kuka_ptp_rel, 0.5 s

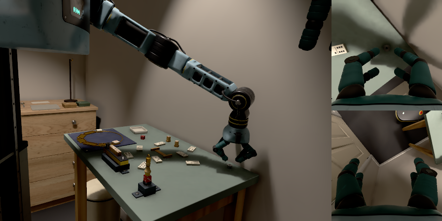R joints 102 70 -89 99 -84 102 120, 462 -359 381, 0 0 -100, 0 100 0, 112, tips 19 -66 131, 19 66 131, -19 66 131, -19 -66 131. L joints 63 10 -91 39 -113 70 23, 573 168 37, 4 17 -98, 97 -23 0, 29, tips 19 23 131, 19 -22 131, -19 -23 109, -19 23 109. Torso joints 821. Base. Camera 269 -539 343, 9 98 -20, 99 -8 6

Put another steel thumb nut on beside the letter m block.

L: PTP_REL {A1 -1.84, A2 -4.91, A3 0.23, A4 -9.61, A5 0.59, A6 -3.18, A7 -4.03}
L: GRIP(29.0)
